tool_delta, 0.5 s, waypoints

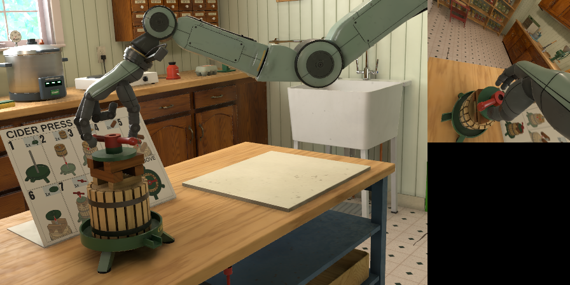R -230 219 1052, 0 100 0, -98 0 -19, 64, tips 20 15 149, 31 97 150, 8 98 150, -13 48 80. Base. Camera 482, -1 23 97, 100 5 0

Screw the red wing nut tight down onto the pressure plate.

R499503500500500554501t500500500m500500500r500500500
